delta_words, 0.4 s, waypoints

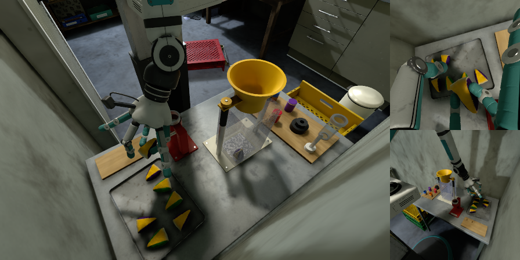R -157 430 250, -37 81 -47, 44 59 68, 50, tips 0 -33 147, 111 -36 131, 19 26 146, -19 27 146, -113 -36 129. Camera 673, -3 81 58, 100 3 0

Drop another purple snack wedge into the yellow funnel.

R right 74 up 58 away 36 tipaway 1 ccw 11 close 2i502500498m497499499r503500499l500500499
